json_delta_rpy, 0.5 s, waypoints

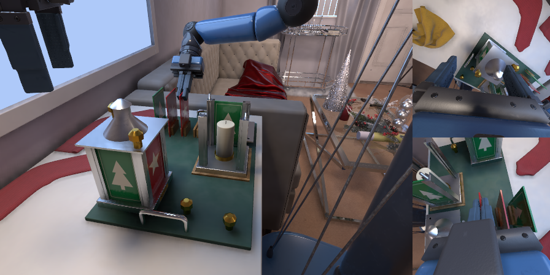R 473 -273 926, 19 72 -67, 97 -26 0, 6. L 630 73 1096, 3 -2 -100, 18 -98 3, 94. Base. Camera 439 402 1179, -5 -86 -51, -100 6 0

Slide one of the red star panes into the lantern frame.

{"right": {"position": {"x": -8.7, "y": 25.0, "z": 94.7}, "rotation": {"roll": 0.0, "pitch": -0.1, "yaw": 0.0}, "grip": 0.00}, "left": {"position": {"x": -0.2, "y": 0.0, "z": 0.0}}, "base": {"forward": 0.0, "left": -0.1, "turn_left": 0.0}}
